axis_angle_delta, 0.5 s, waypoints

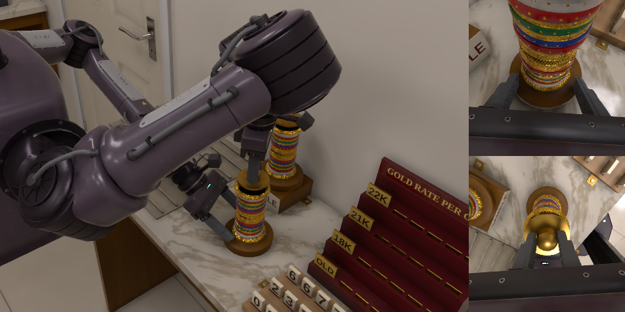R 465 -148 199, 0 0 -100, -80 -60 0, 29. L 447 -118 37, 36 -68 -64, -88 -47 -1, 77. Base. Camera -62 -659 797, 54 59 -61, 76 -65 5

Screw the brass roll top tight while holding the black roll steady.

right position: -0.1 -0.1 -0.2; rotation: 0.00 0.00 -1.00 41.5; gripper: 2.1
left position: 0.1 0.2 -0.6; rotation: 0.40 0.63 0.67 0.7; gripper: 7.7
base: 0.0 0.0 0.0
